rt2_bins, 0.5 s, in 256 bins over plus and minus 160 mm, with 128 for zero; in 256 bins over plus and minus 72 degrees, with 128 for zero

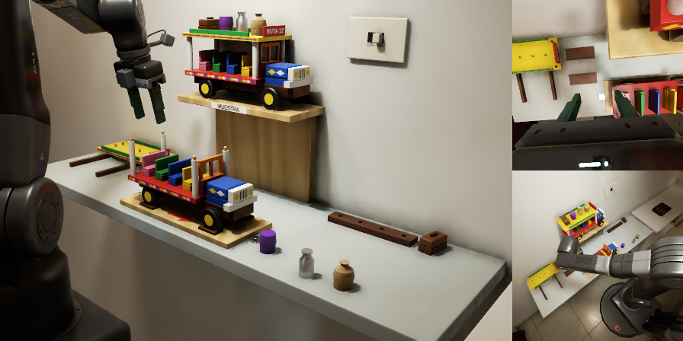R 465 174 973, 21 -1 -98, -2 -100 1, 63. Base. Camera -253 -732 1222, 73 61 -32, 64 -77 1

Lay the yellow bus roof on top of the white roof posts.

0 176 218 95 128 130 128 109 128 128 128
